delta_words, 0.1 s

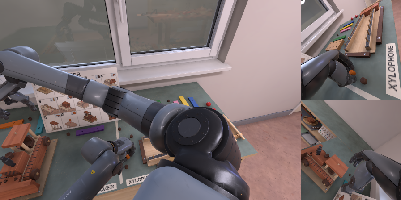R -511 397 375, -1 100 0, -92 -1 -40, 72, tips 17 3 124, 28 91 125, 6 91 124, -13 40 67. L -105 619 303, 1 100 -1, -53 0 -85, 18, tips 17 -29 123, 25 -64 125, 6 -63 124, -13 -40 66. Base. Head -58 42. Camera 637, 0 67 74, 100 0 0

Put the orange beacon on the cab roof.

R right 0 open 1t500500500i500500500m500500500r500500500 L right 0 close 8t500497500i500505500m500505500r500501500 B500500500
